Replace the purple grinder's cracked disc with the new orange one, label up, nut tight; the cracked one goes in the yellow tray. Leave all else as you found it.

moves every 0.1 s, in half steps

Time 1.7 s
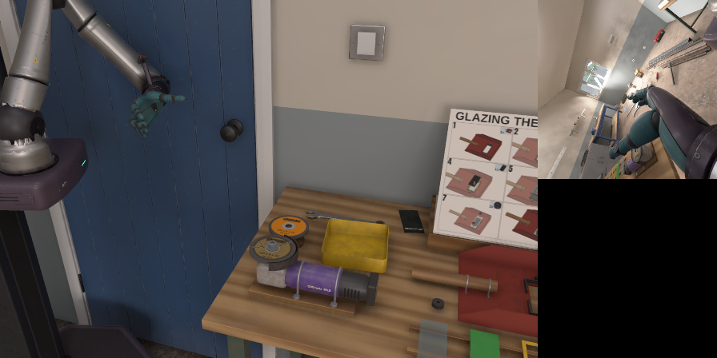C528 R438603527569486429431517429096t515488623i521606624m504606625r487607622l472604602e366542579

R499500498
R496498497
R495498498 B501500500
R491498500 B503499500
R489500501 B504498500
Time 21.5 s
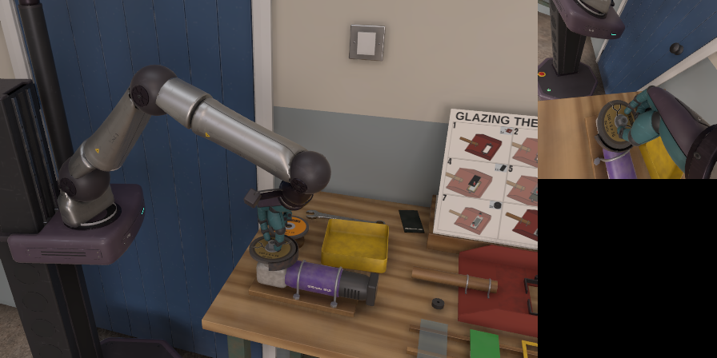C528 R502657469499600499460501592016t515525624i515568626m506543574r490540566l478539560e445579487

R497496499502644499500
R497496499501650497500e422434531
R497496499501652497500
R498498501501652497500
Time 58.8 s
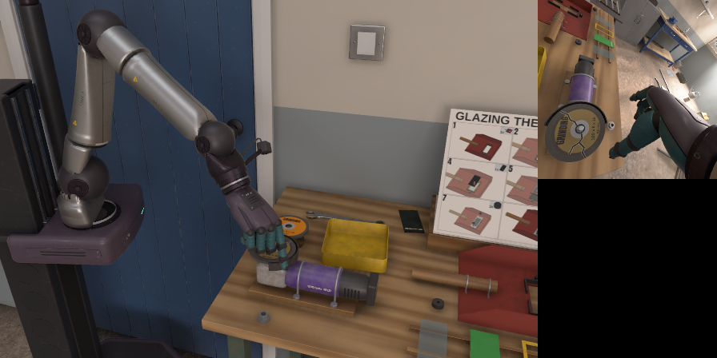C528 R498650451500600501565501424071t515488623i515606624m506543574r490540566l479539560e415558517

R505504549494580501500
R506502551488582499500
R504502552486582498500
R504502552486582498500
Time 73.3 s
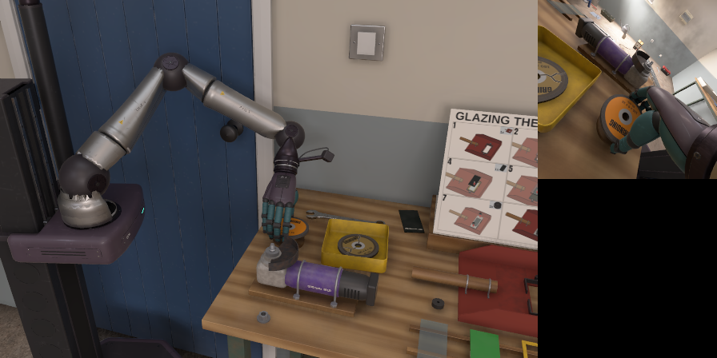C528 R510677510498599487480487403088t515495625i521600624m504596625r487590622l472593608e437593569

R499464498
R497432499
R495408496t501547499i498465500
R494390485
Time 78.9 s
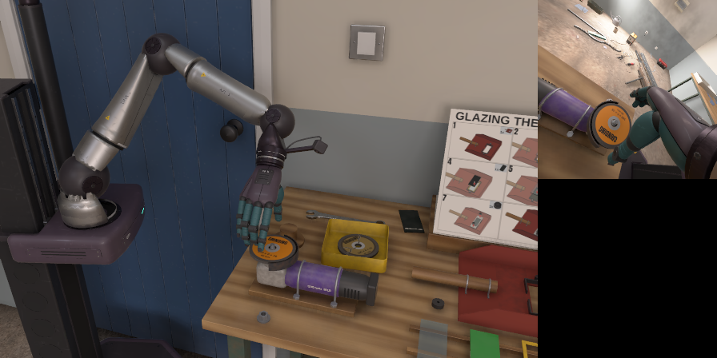C528 R501652470500600491470492405096t515482621i518612622m503579617r487589619l473597604e437577550

Rm503465462r502452451l506440461
Ri499497501r502483462l506470457
Rl501494476
Rm500499494r501499495
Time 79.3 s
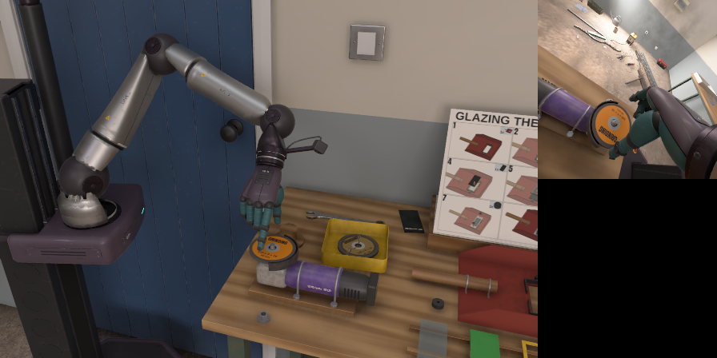C528 R501652470500600491470492405072t515487623i515604624m506544579r490540569l479538564e437577550

R498498496502498499500t500505501i500495501r500500497l500501496
R497496490502484499500t500512501i500488501l500501496
R496494479503466501500t500514501i500488500
R494494467505444502500t500513500i500492499
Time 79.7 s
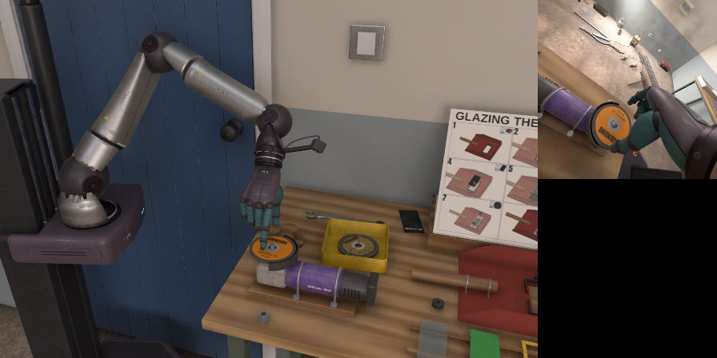C528 R501651469501600492477492403054t515499624i515592626m506544575r490540566l478539560e435575549

R494492458506428503500t500512500i500491499
R491492453508418503500t500513500i500487500
R493490452508416503500t500513500i500487500
R493490452508414503500t500511500i500488500
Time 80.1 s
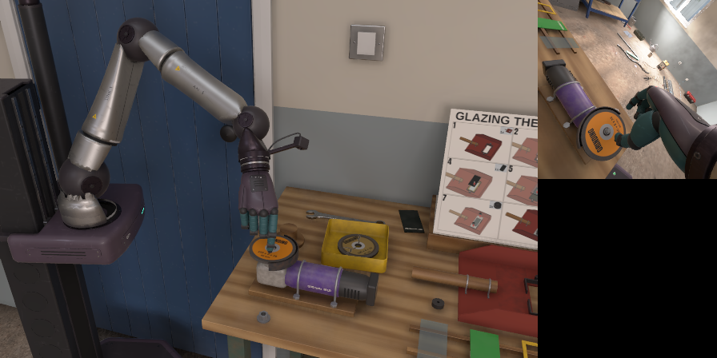C528 R500650462501600497520497402032t515514624i515578625m506544574r490540566l478539560e425565538

R493490452508414503500t500509500i500490500
R494490454504418500500t500507500i500495500
R492492454502422499500t500502500i500497500
R494494458499424498500t500503500
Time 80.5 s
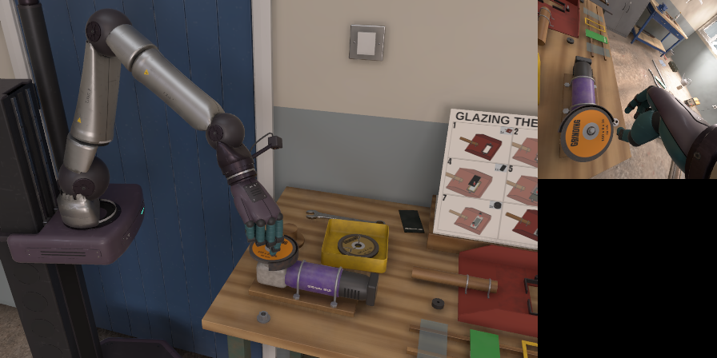C528 R499649455499600501558501419018t515523624i515570625m506543574r490540566l478539560e416558520

R492496459499426498500t500504499i500494499m500500499
R492498459499428498500t500502500i500499500m500501500
R491502457499426498500t501507499i501493499m500500499r500500499l501500499
R494510458501426497500t500499500i500502500m500500501r500500501l501500500
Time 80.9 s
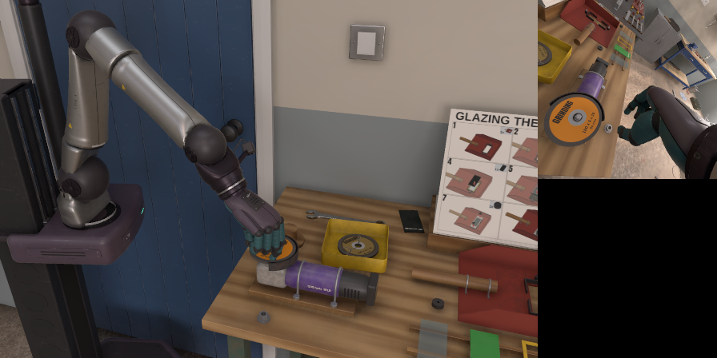C528 R498649448499600500589501454013t515527624i516566625m506544574r490540566l479539559e412557507

R496528462501432497500r500500501
R498550470501442497500
R497584481501462497500
R497606490
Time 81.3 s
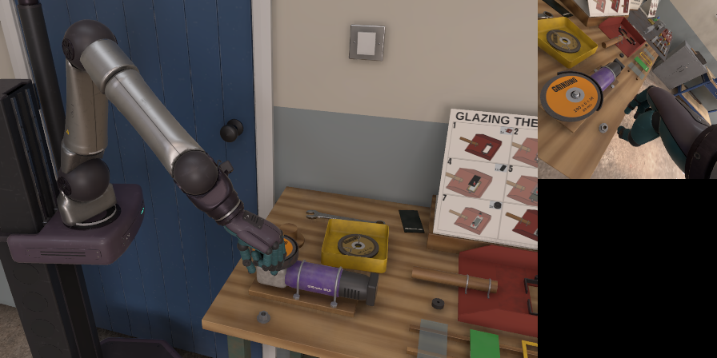C528 R498656442500600500599500487016t515525624i516568625m506544575r490540566l479539560e415560494

R496612497
R497594499
R496560502
hold
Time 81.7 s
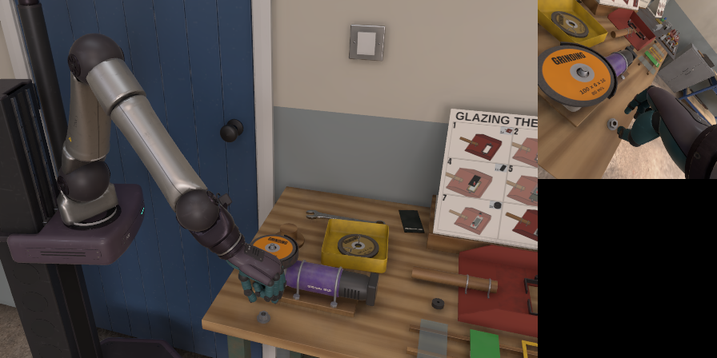C528 R498673442500600500599500490016t515525624i516568625m506544575r490540566l479539560e420564485

R496508502500500500500
R498500501
hold
hold
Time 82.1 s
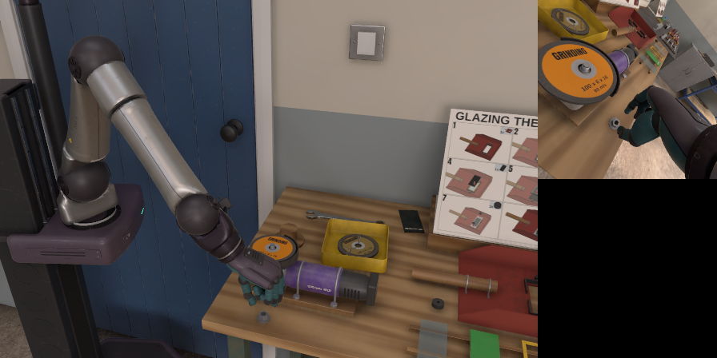C528 R498674442500600500599500490016t515525624i516568625m506544575r490540566l479539560e420564485

hold
hold
hold
R497496504
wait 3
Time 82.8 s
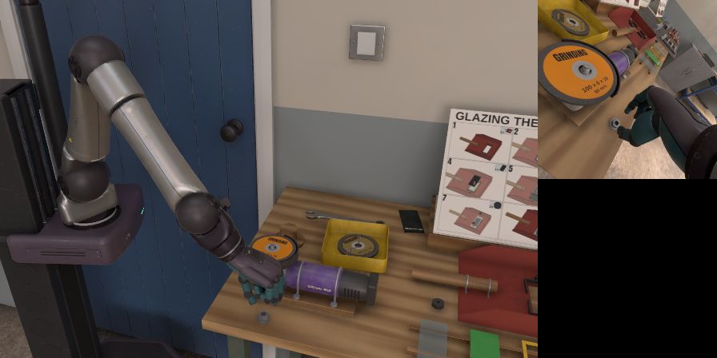C528 R498674442500600500599500490016t515525624i516568625m506544575r490540566l479539560e420564485

R498502501
R497516499t500502500i500499500m500500499r500500499
R497532499t500507499i500495499m500500497r500500497l500500498e515512485
R497538499t500501500i499500500m500500499r500500499l500501500e515514481
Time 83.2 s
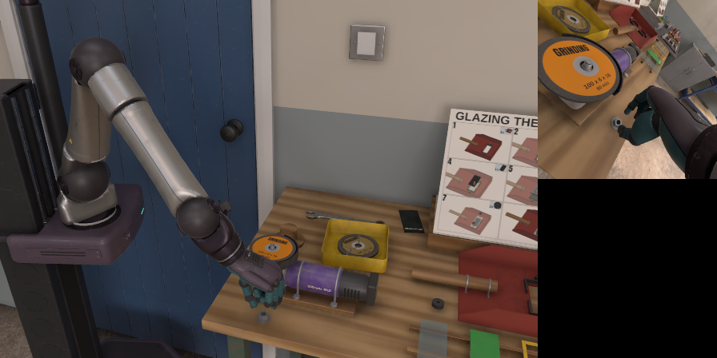C528 R498677442500600501599500490011t515529624i516566624m506544573r490540565l479539559e421565484

R497534499t500504499i500496499m500500499r500500499l500500499
R497528499t500499500i500501500m500500501r500500501l500500501
R497524499t501504500i501496500m500500499r500500499l500500499
R498516501t501505499i501495499m500500497r500500497l501500497
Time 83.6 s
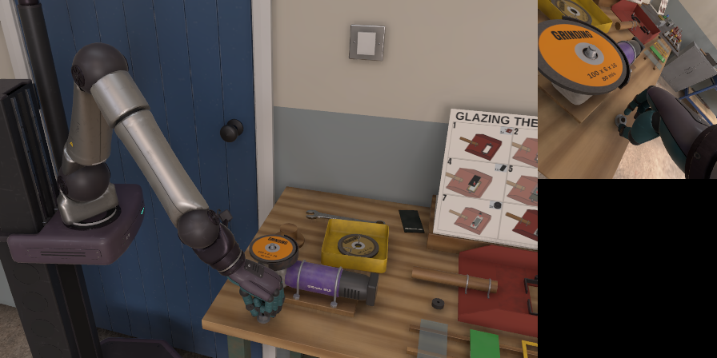C528 R498681442500600501599500490010t515530623i516565624m506544573r490540565l479539559e422567481

Rt501506499
Rt500494501i499505501m500500502r500500502l500500502
Rt500496501i499504501m500500504
Rt500502500i500499500m500500502r500500502l500500501
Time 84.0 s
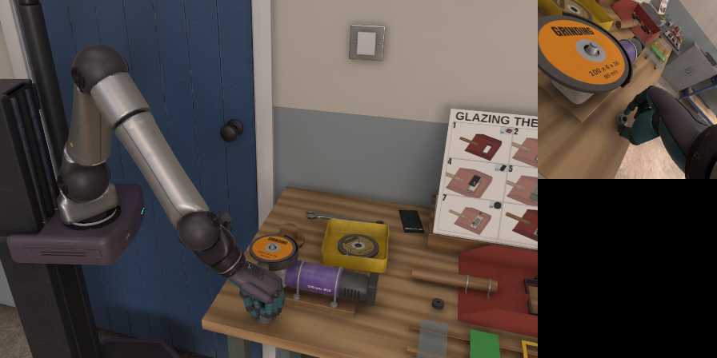C528 R498682442500600500599500490011t516529624i516566625m506544574r490540565l479539559e423567480

Rt500508498i500493498m500500497r500500497l501500497
Rt499503501i499498501m500500501r500500501l500500501
Rt499497501i499504501l500500502
Rt500501500i501500500m500500502r500500502l500500501
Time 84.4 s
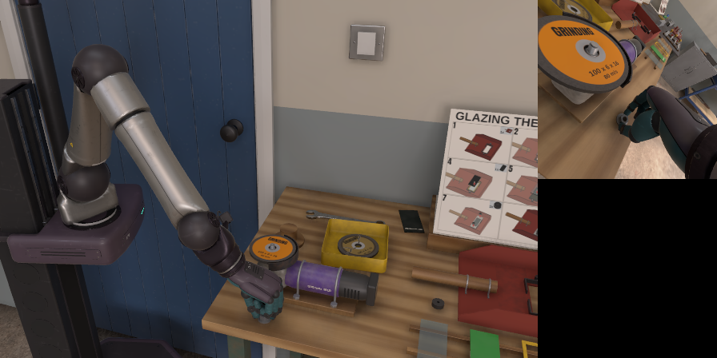C528 R498682442500600500599500490007t515532624i515564625m507543574r490540565l479539559e422567480

Rt501509498i501492498m500500497r500500497l500500498
Ri501491498r500500497l501500497
Rt500499500i499502500m500500501r500500501l500500501
Rt500502499i500498499m500500502r500500502l500500501
Rt500506498i501494498m500500498r500501498l500501498
